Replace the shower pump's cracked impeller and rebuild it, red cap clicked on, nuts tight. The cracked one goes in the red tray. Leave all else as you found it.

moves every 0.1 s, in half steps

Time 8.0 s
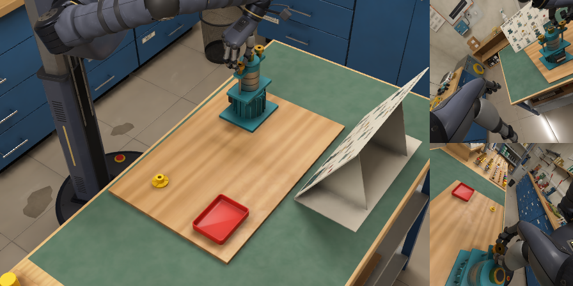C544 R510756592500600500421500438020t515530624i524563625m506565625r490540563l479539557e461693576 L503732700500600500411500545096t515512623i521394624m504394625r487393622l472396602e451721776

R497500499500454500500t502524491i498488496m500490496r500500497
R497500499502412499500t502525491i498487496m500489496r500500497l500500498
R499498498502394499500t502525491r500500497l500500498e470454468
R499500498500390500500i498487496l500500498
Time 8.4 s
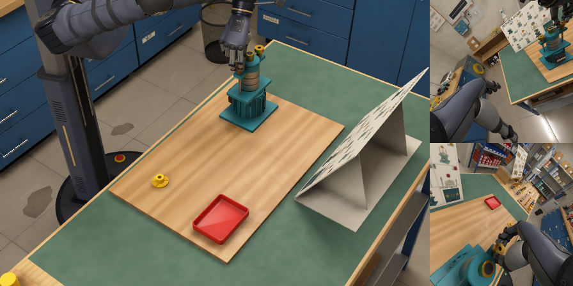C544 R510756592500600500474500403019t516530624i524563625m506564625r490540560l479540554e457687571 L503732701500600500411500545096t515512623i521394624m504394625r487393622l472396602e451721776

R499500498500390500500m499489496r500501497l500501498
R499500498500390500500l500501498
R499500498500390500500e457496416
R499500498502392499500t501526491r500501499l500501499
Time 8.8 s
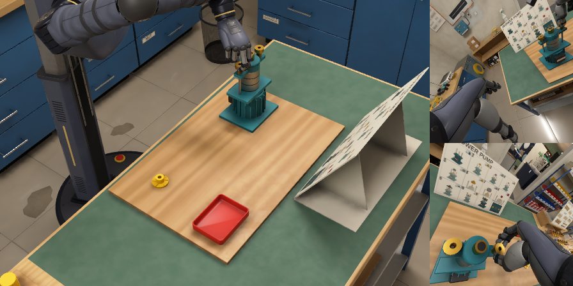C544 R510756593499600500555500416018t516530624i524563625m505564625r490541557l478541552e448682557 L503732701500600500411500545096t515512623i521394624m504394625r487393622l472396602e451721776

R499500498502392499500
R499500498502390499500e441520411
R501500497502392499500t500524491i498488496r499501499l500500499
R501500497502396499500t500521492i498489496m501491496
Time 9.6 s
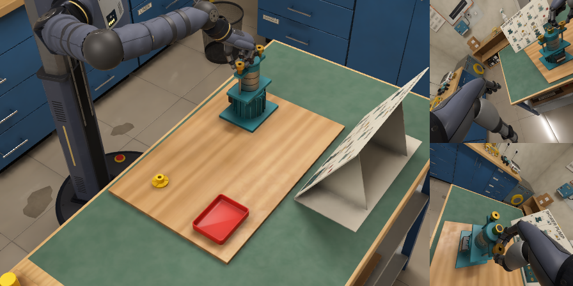C544 R510755592500600499591500542019t515530624i524563625m506565625r490543556l478542551e430695528 L503732700500600500411500545096t515512623i521394624m504394625r487393622l472396602e451721776

Rt500499500i500501500m500501500r500499500
R502502499500522500500t500498500i500502500m500502500
R500502500500558500500t500497500i500503500m500503500
R500500500500576500500i500503500m500503500
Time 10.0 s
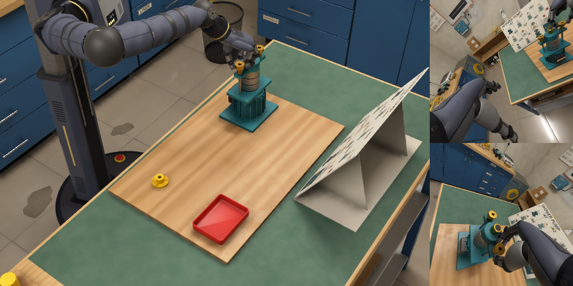C544 R510756592499600500598500520025t515527624i524566625m507568625r490542556l478542551e430694529 L503732700500600500411500545096t515512623i521394624m504394625r487393622l472396602e451721776

R500500500500588500500i500503500
R502500499500598500500t500499500i500503500m499500500l500500501
R502500499498604501500t500499500i500501500m500499500r500499502l500499503
R503498501498610501500r500499506l501497504e560470586
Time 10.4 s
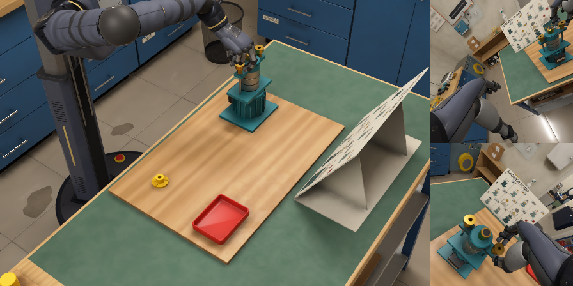C544 R510756592500600501586501448028t515525624i524569626m506568625r490541557l478541552e439687540 L503732700500600500411500545096t515512623i521394624m504394625r487393622l472396602e451721776

R501498502498612501500m500501500r500499505l501499504
R499500503498610501500m500501500l501500502e557492590
R498502501498610501500r500500502l500500502
R500500500498610501500r500500502
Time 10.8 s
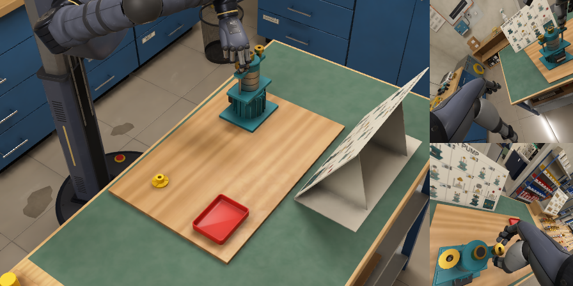C544 R510755592501600500519500402029t515525624i524569626m506569625r490541562l478540556e451685559 L503732700500600500411500545096t515512623i521394624m504394625r487393622l472396602e451721776

R500500500501610502500r500500502l500500502e544526568
R498502501501610502500r500500502
R498502501499610503500r500500502l501500502e530530554
R498500501501604502500t500505500i500495500m500496500r500500502l501499502e523520549
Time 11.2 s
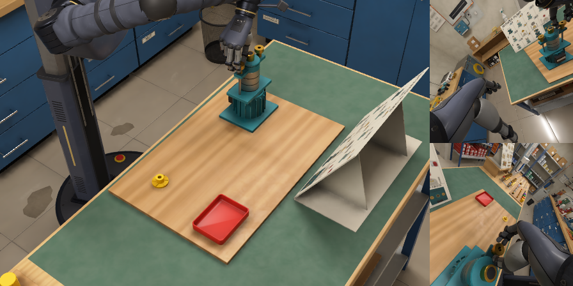C544 R510756592500600500440500420029t515525624i524568626m506569625r490541565l479539558e459691572 L503732700500600500411500545096t515512623i521394624m504394625r487393622l472396602e451721776

R503500501500572500500
R503500501500530500500t500505500i500495500m500495500l500500501
R500502500500470500500t500504499i499497499m500499500
R499502498500418500500t502514496i498492498m500494498r500500498l500501498
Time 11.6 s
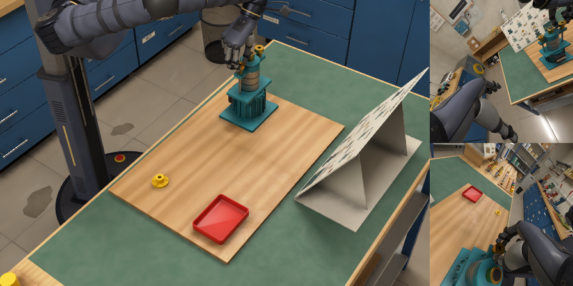C544 R510756593500600500437500422022t515529624i524565626m506566625r490541566l479539559e460692575 L503732700500600500411500545096t515512623i521394624m504394625r487393622l472396602e451721776

R500500500500394500500t502523492i498488496m499490496r500500497e470454468
R500500500500390500500t503526490i498486495m499489495l501500497
R501500497500390500500t502526490i498485495m500488495r500500497l501501498
R501500497502390499500r500500497l501501498
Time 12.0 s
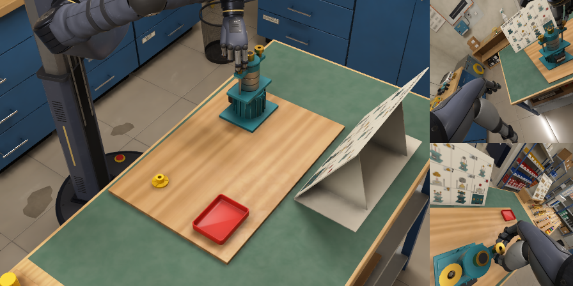C544 R510756593500600500516500401019t515530624i524564625m506564625r490541562l479540556e453684566 L503732701500600500411500545096t515512623i521394624m504394625r487393622l472396602e450721776

R501498497502390499500l500500498
R502500499500390500500r500500497l500500498
R504500498500392500500e446506416
R502500499502392499500r500501497l500501498
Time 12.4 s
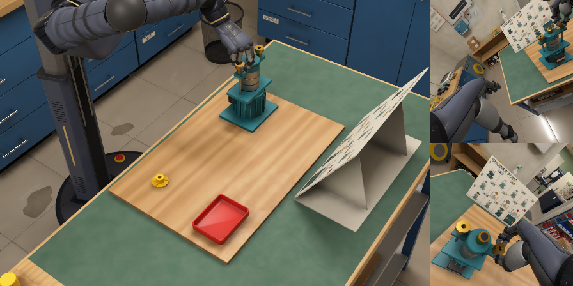C544 R510756593499600500584500445019t515530624i524564625m507564624r490541559l479540554e443683548 L503732700500600500411500545096t515512623i521394624m504394625r487393622l472396602e450721776

R502500499502394499500e444530416
R502500499502396499500
R503500501500404500500t503525491i498487496m499490496r500501498l500501498
R503500501500416500500e472536458
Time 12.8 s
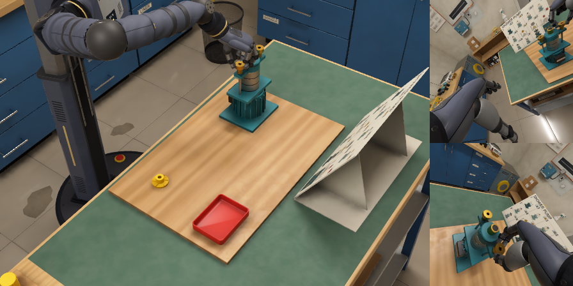C544 R510756592500600499598501517019t515530624i524564625m506563625r490542556l478542551e432691532 L503732700500600500411500545096t515512623i521394624m504394625r487393622l472396602e451721776

R504500500502426499500t502518494i499491497m500493497r500501499l500500499
R504500500502448499500t500505498i500497499m501498499r500500501l500499501
Rt499499500i500501500m501501500r500499501
R503500501501522502500t499499500i500503500m500503500r500499501
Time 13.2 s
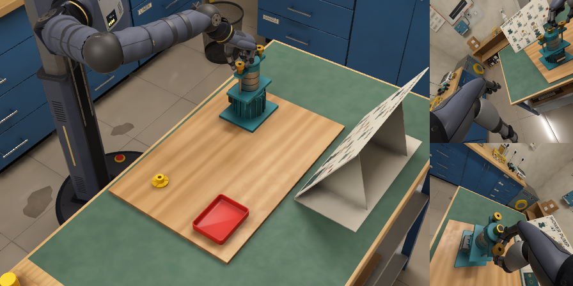C544 R510756592501600500590500544023t515527624i524564625m507564624r490542557l478541552e430697528 L503732700500600500411500545096t515512623i521394624m504394625r487393622l472396602e451721776

R501500502501558502500t499498500i500504500m500504500
R499502503501578502500e521484523
R501502502501592502500i500502500e538500530
R502500499500604500500t501500500
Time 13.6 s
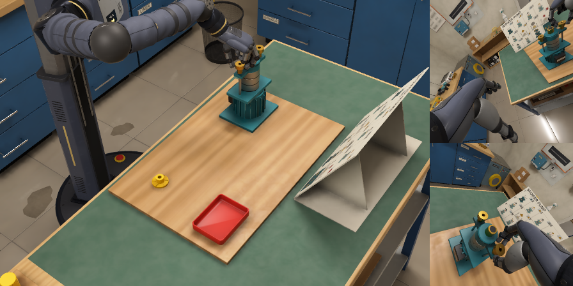C544 R510756593500600501599500485027t514525624i524568625m507567624r491541557l478541552e434693532 L503732700500600500411500545096t515512623i521394624m504394625r487393622l472396602e451721776

R502500499498610501500t501499500r500500502l501500502
R500500500498612501500i500501500m500501500r500498503l500500503e563472584
R500500500498612501500r500498503l500500503e561474592
R500500500496612502500m500501501r500499503l500500503e555482595
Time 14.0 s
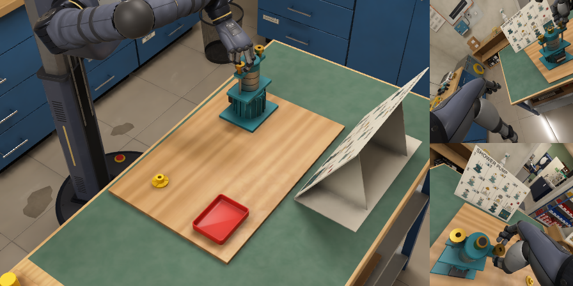C544 R511756593500600501557501418029t515524624i524569625m507568625r491539560l478541555e446688548 L503732700500600500411500545096t515512623i521394624m504394625r487393622l472396602e451721776

R500500500498614501500
R499500498498614501500r500500502e549516578
R497502499499612503500r500500502l500500502e542518573
R498502501499610503500r500500502e532512571
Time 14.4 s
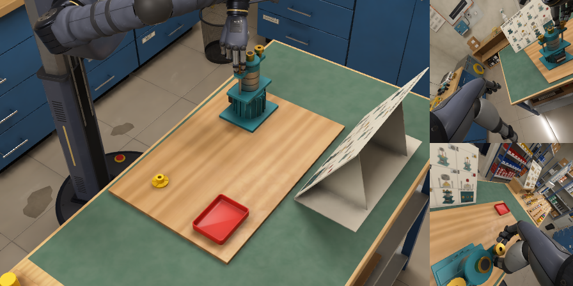C544 R510756592500600501476501403029t514524624i524569625m507569625r491539563l478541557e456690565 L503732700500600500411500545096t515512623i521394624m504394625r487393622l472396602e451721776

R498500501498610501500r499501503l501498503e527516562
R500500500498602501500t501504500i500495500m500495500e522522547
R500500500501570502500
R499500498501536502500t500504500i500495500m500497500r500500501
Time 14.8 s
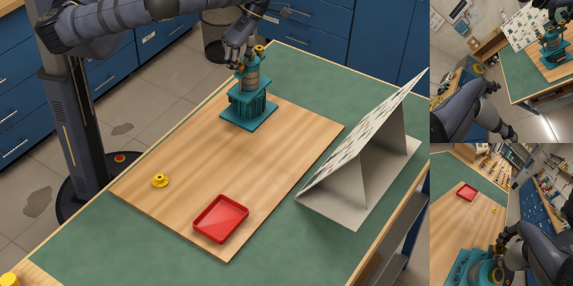C544 R510756592500600500423500436023t515528624i524565625m507567626r490540566l479539560e461694575 L503732700500600500411500545096t515512623i521394624m504394625r487393622l472396602e451721776

Rt500504500i499500500m499500499
Rt500505499i499497499m499495498l500500499
R501500502499500498500t502515496i499493498m499491497r500500497l500500498
Rt503523491i498487496m500487495l501500497
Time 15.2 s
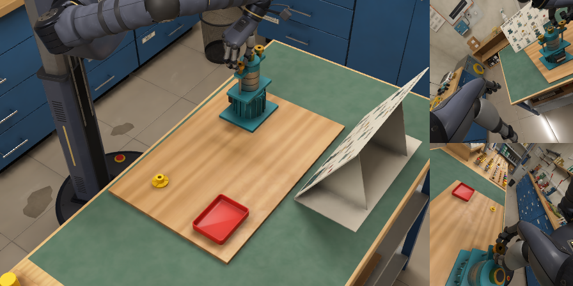C544 R510756592500600500421500439020t515530624i524565625m506565625r490540565l479539559e461695575 L503732700500600500411500545096t515512623i521394624m504394625r487393622l472396602e451721776

R500498500500500500500t503524491i498486496m500487495r500500497
Rt502524491i498486496m500486495r500500497l501501497
Rr500500497
Rr500500497l500500498
